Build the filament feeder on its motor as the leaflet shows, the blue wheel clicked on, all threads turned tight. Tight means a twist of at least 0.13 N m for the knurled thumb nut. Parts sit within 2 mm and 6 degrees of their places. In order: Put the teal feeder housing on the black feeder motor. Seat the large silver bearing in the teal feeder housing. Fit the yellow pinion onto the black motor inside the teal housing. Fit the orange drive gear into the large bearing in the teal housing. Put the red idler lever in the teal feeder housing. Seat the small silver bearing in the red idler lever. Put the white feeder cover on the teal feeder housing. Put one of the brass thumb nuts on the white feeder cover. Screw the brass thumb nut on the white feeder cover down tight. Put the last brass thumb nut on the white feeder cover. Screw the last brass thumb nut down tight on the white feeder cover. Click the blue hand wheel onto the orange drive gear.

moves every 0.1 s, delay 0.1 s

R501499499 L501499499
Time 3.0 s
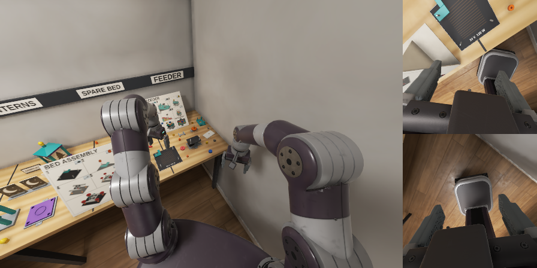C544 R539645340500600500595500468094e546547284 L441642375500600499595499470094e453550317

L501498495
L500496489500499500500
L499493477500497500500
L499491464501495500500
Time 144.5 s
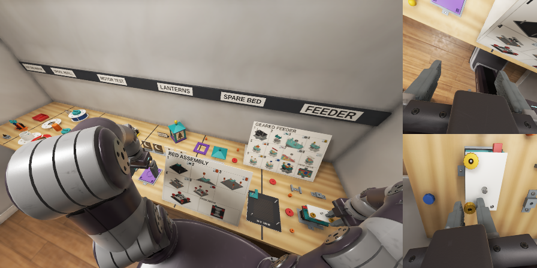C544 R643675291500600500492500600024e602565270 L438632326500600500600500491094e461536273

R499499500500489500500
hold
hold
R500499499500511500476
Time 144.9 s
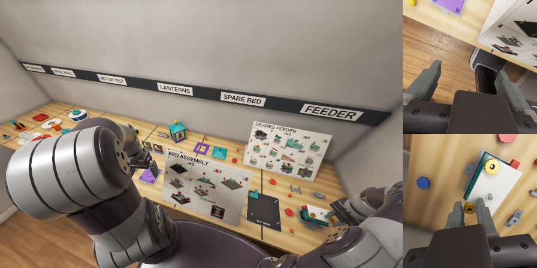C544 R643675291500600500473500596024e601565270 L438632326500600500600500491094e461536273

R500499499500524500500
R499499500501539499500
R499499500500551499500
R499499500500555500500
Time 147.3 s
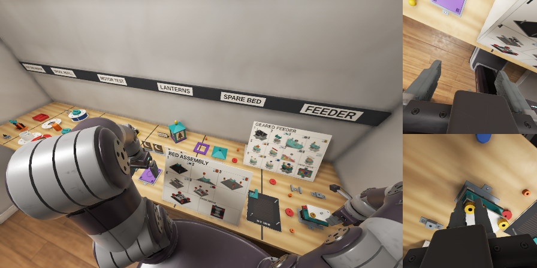C544 R643675291499600500402499482018e602565270 L438632326500600501600500491094e461536274

R499500500500556499500
R499500500500556499500
R499500500500553500500
R499500500500532500500
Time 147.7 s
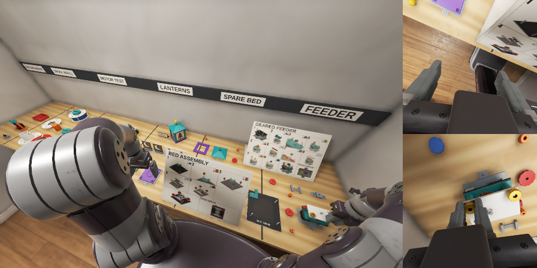C544 R643675291500600500423500563018e601565270 L438632326500600501600500491094e461536274

R499500500500510500500
hold
R499500500500500500500
hold
R499500500500498500510
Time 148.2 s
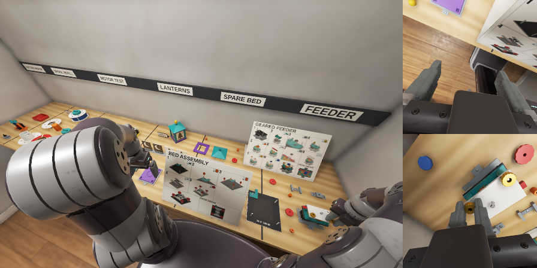C544 R643675291500600500436500577018e602565270 L438632326500600501600500491094e461536274

R499500500500489500506
R499500500500477500500
R500499500500462500500
R500499500500449500500
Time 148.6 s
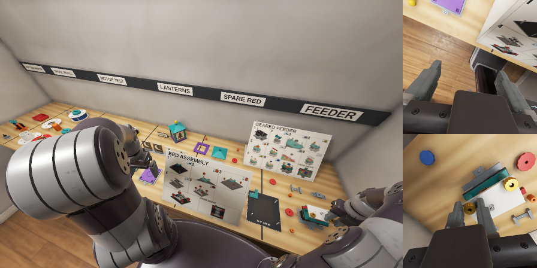C544 R643675291500600500419500558024e602565270 L438632326500600500600500491094e461536273

R500499499500444500500
R499499499500444500500
R499499500501444500500
R499499500501444500500
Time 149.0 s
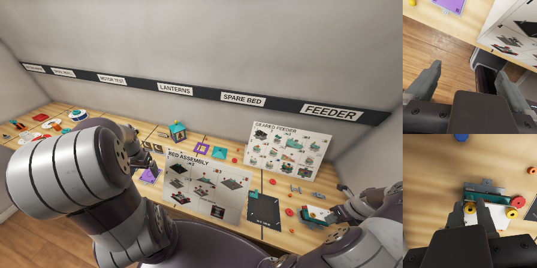C544 R643675291500600500403500477024e602565270 L438632326500600500600500491094e461536273

R500499499500444500500
R500499499500444500500
R499499500500443500500
R499499500500444500500
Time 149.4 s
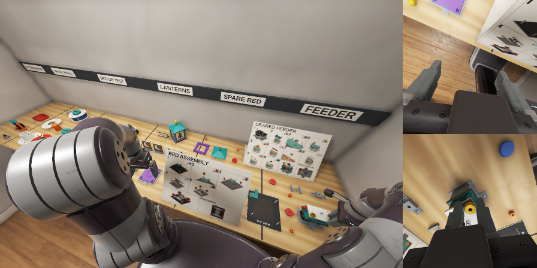C544 R643675291500600501455500411024e602565269 L438632326500600500600500491094e461536273

R499499500500444500500
R500499499500443500500
R500499499500444500500
R499499499500444499500
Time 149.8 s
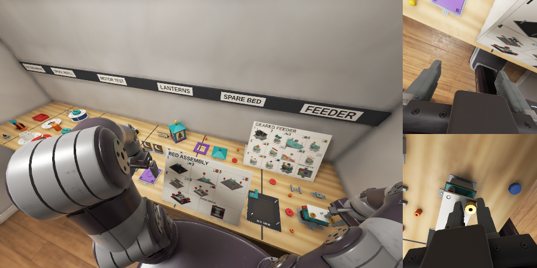C544 R643675291499600500539501408024e602565269 L438632326500600500600500491094e461536273

R499499500500443499500
R499499500500444500500
R499499500500444500500
R500499499500444500500
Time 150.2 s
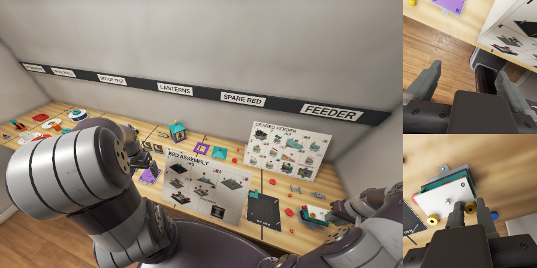C544 R643675291500600501596501471024e602565269 L438632326500600500600500491094e461536273

R500499499500444500500e502497502 Le500501500
R499499500500443499500
R499499500500443499500
R499499499500444500500
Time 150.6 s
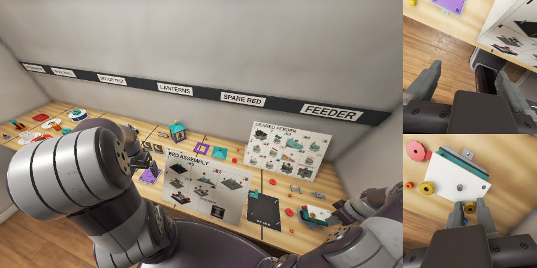C544 R643675291500600501584500555024e602564270 L438632326500600501600500491094e461536273

R499499499500444500500
R499500500500444500500
R500499500500444499500
R500499500500448499500
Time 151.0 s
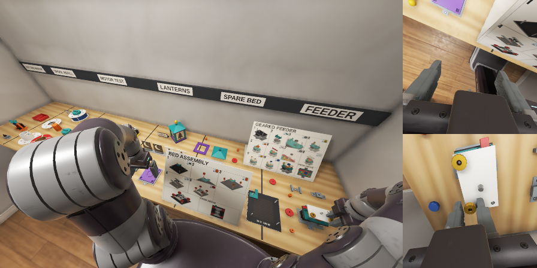C544 R643675291499600500513500599024e602564270 L438632326500600501600500491094e461536273

R499499499500468500500
R499499499500489500500
hold
hold
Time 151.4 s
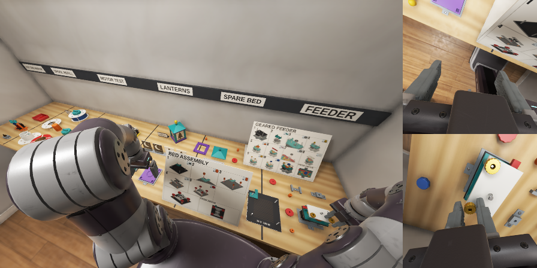C544 R643675291500600500473500596024e602564270 L438632326500600500600500491094e461536273

R499499500500511500476
R499499500500524500500
R499499500500539500500
R499499500500551500500
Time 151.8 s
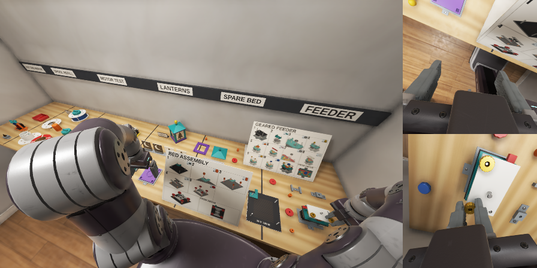C544 R643675291500600500499500600018e602564270 L438632326500600501600500491094e461536274

R499499500500555500500
R499499500500556500500
R499499500500556500500
R499499500500556500500
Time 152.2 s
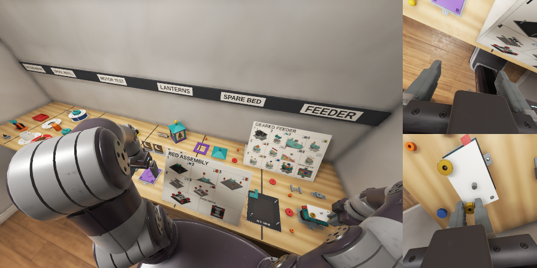C544 R643675291500600500574500567018e602564270 L438632326500600501600500491094e461536273

R499499500500557500500
R499499500500557500500
R499499500500556500500
R499499500500556500500
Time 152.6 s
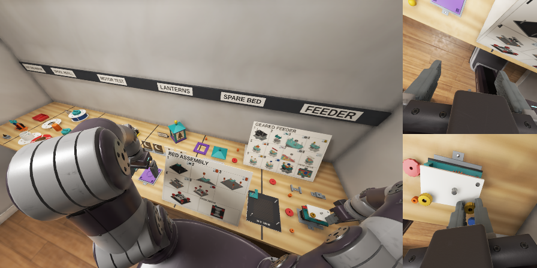C544 R643675291500600500599500486018e602565270 L438632326500600501600500491094e461536273

R499499500500556500500
R499499500500557500500
R499499500500556500500
R499499500500556500500
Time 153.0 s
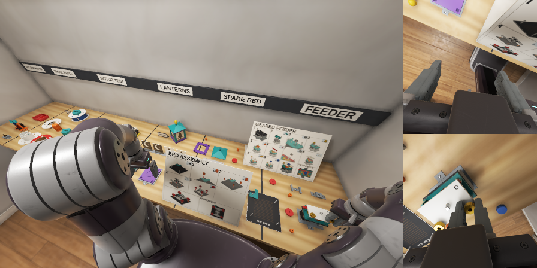C544 R643675291499600500554500416018e602565270 L438632326500600501600500491094e461536273

R499499500500557499500
R499499500500556499500
R499499500500556500500
R499499500501557500500
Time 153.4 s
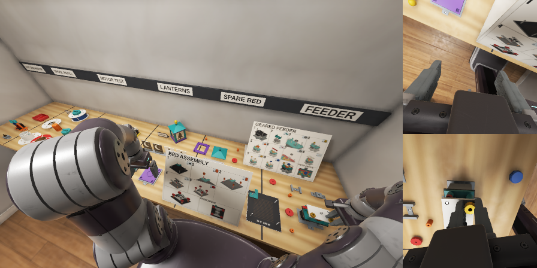C544 R643675291500600500470500405018e602565270 L438632326500600501600500491094e461536273

R499499500501557500500
R499499500500556500500
R499499500500556500500
R499499500500557500500
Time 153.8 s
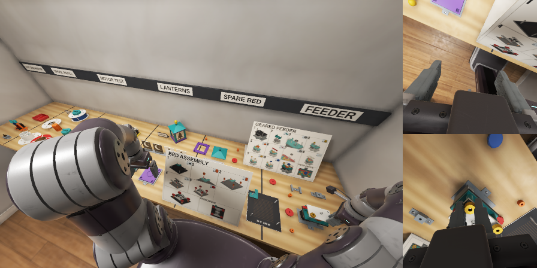C544 R643675291500600500408500461018e602565270 L438632326500600501600500491094e461536273

R499499500500557500500
R499499500500556500500
R499498500500556500500
R499498500500552500500
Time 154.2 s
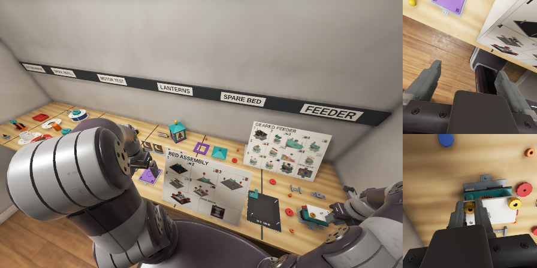C544 R643675291500600500411500546018e602565270 L438632326500600501600500491094e461536273

R499498500500532500500
R499498500500511500500
hold
hold
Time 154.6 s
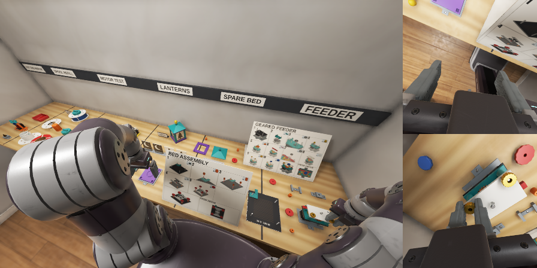C544 R643675291500600500436500577018e602565270 L438632326500600501600500491094e461536273

hold
hold
R499498500500489500510
R499498500500476500506
R499499500500461500500
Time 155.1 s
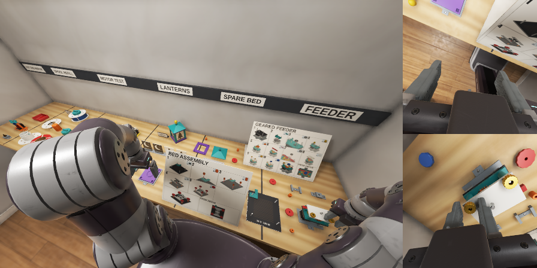C544 R643675291500600500423500564024e602565270 L438632326500600500600500491094e461536273

R499500499500450500500
R499500499500445500500
R500499499500443500500
R500499500500443500500
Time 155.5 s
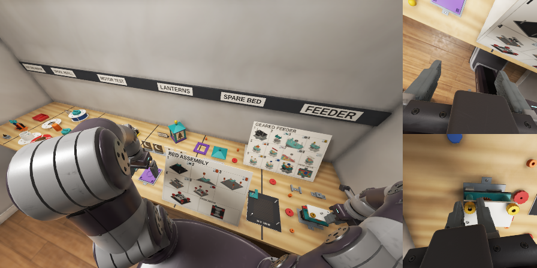C544 R643675291500600500401500487024e602565270 L438632326500600500600500491094e461536273

R499499500500444500500
R499499499500444500500
R499499499500444500500
R499499500500444500500
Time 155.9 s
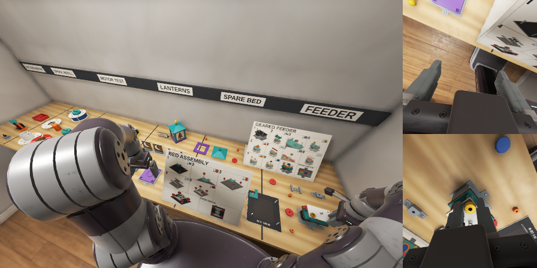C544 R643675291500600500445500416024e602565270 L438632326500600500600500491094e461536273

R499499500500443500500
R500499500500443500500
R500499499500444500500
R499499499499444500500
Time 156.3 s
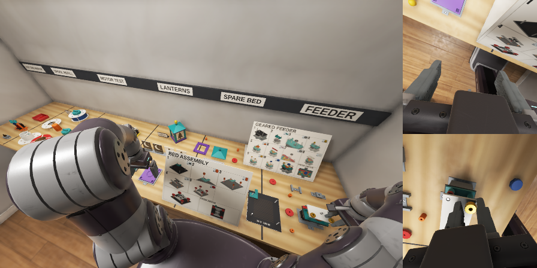C544 R643675291500600501529501404024e602565269 L438632326500600500600500491094e461536273

R499499499499443500500
R499499500500444500500
R499499500500444500500
R499499500500444500500
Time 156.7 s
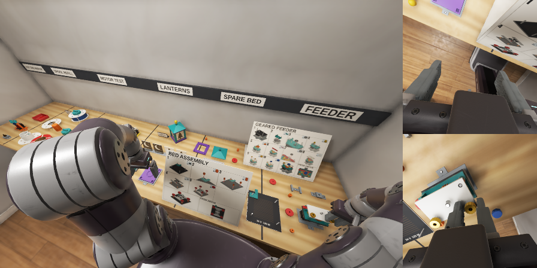C544 R643675291500600500592500461024e602565270 L438632326500600500600500491094e461536273

R500499499500444500500
R500500499500444500500
R499500500500444500500
R499499500500443499500
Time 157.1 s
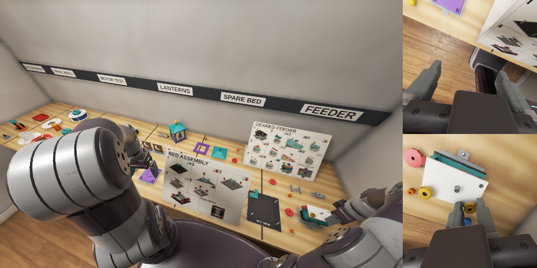C544 R643675291499600500590500544024e602565270 L438632326500600500600500491094e461536273

R499498499500443499500
R499499499500444500500
R499499500500444500500
R500499500500444500500
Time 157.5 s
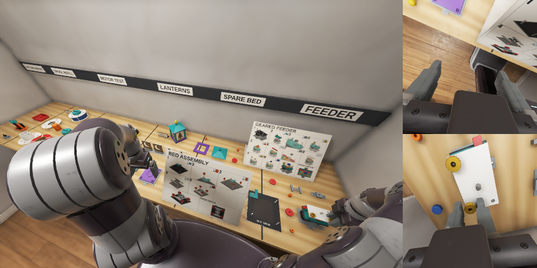C544 R643675291500600500523500597024e602565270 L438632326500600500600500491094e461536273

R500499499500448500500
R499499499500467500500
hold
hold
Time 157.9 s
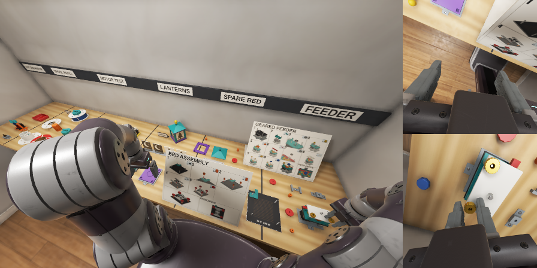C544 R643675291500600500473500596024e602565270 L438632326500600500600500491094e461536273

hold
R500499500500511500476
R500499500500524500500
R499499500500538500500
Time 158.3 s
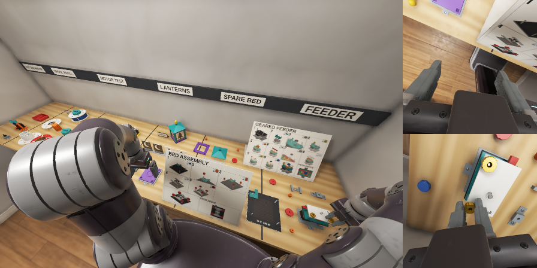C544 R643675291499600500491500600019e602565270 L438632326500600501600500491094e461536273

R499500500500551499500
R499500500500556499500
R499500500500556500500
R499500500501556500500
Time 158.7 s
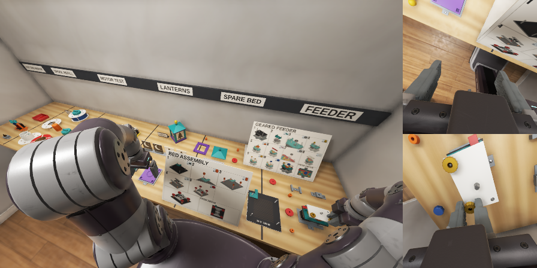C544 R643675291500600500566500575018e602565270 L438632326500600501600500491094e461536273

R499500500501557500500
R499500500501556500500
R499500500500556500500
R499500500500557500500
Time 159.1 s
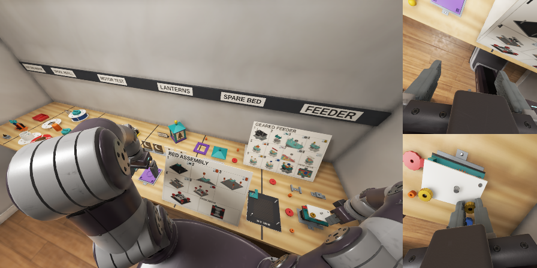C544 R643675291500600500600500497018e602565270 L438632326500600501600500491094e461536273

R499500500501556500500
R499500500501556500500
R499500500500557500500
R499500500500556500500
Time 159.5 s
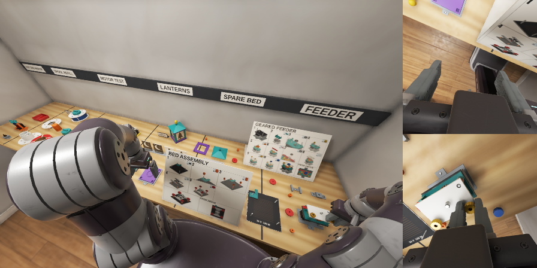C544 R643675291500600500562500422018e602565270 L438632326500600501600500491094e461536273

R499500500501556500500
R499500500501556500500
R499500500500557500500
R499500500500557500500
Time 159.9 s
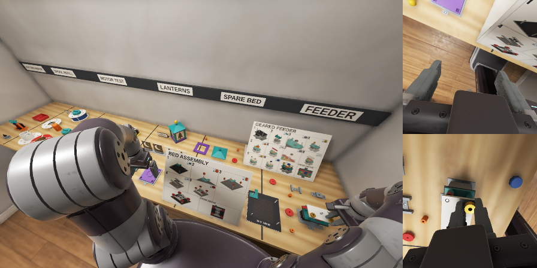C544 R643675291500600500480500402018e602565270 L438632326500600501600500491094e461536273

R499500500501556500500
R499500500501556500500
R499500500501556500500
R499500500500557500500
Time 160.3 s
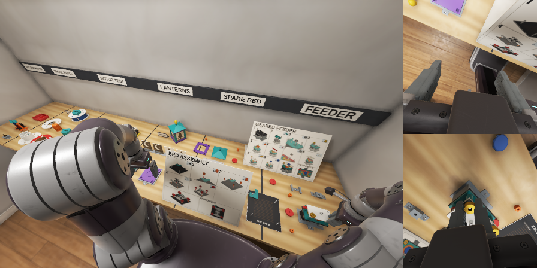C544 R643675291500600500413500451018e602565270 L438632326500600501600500491094e461536273

R499500500500557500500
R499500500501556500500
R499500500501556500500
R499500500500557500500
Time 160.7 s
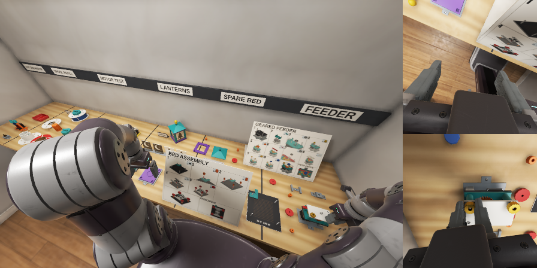C544 R643675291500600500407500536018e602565270 L438632326500600501600500491094e461536273

R499500500500552500500
R499500500500532500500
R499500500500511500500
hold
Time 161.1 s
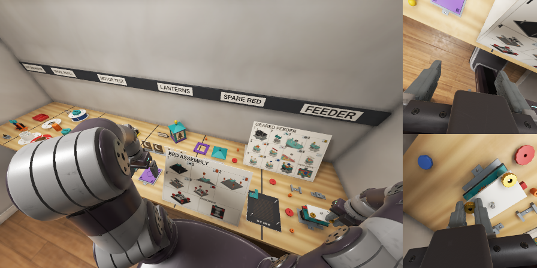C544 R643675291500600500436500577018e602565270 L438632326500600501600500491094e461536273

hold
R499500500500489500510
R499500500500477500506
R500500500500463500500
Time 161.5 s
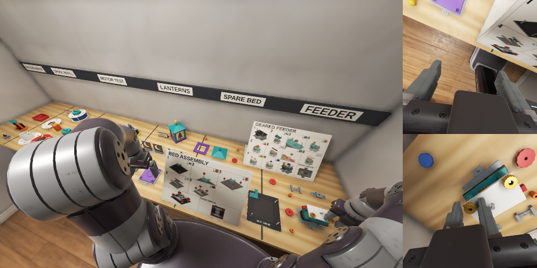C544 R643675291500600500424500565024e602565270 L438632326500600500600500491094e461536273

R500499500500451500500
R500498500500447500500
R499498499500447500500
R499499499500447500500
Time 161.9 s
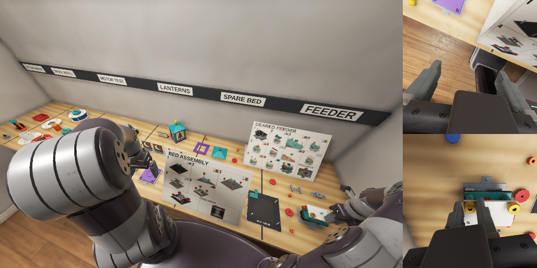C544 R643675291500600500400500493024e602565270 L438632326500600500600500491094e461536273

R499499500500447500500
R500499500500446500500
R500499499500446500500
R499500499500447500500
